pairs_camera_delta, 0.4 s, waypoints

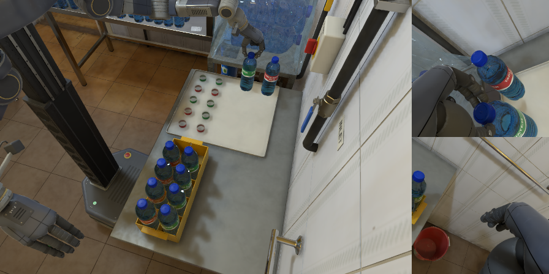R -342 208 631, 0 56 83, 92 33 -23, 96, tips 15 -12 123, 21 106 124, 4 106 125, -13 107 122, -28 104 102. L 198 -360 1193, 0 56 83, -100 -2 2, 29, tips 15 -24 124, 24 -69 125, 7 -68 125, -10 -40 66, -22 -39 59. Base. Camera 995, -1 -56 -83

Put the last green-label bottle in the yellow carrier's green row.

R: position x=+0 y=+1 z=+0 rotation rx=+0.0 ry=+0.0 rz=+0.0 | L: position x=+0 y=+0 z=+0 rotation rx=+0.1 ry=+0.6 rz=+0.1 grip=-21 thumb thumb_x=+2 thumb_y=-26 thumb_z=-9 index index_x=-1 index_y=+13 index_z=-4 middle middle_x=-1 middle_y=+14 middle_z=-5 ring ring_x=+0 ring_y=+0 ring_z=-2 little little_x=+1 little_y=+0 little_z=-2 | base forward=+1 left=+0 turn_left=-0.1
